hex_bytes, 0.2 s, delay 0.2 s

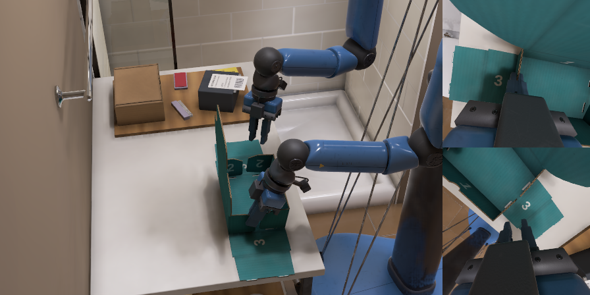R 69 1106 1357, -11 98 -18, -90 -3 44, 23. L 43 1163 1099, -43 90 -6, -13 0 99, 2. Base. Camera 2057, -2 64 77, 100 3 0

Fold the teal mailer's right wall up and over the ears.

75A97284A72792EAABD19800800800800800800F3F800800800
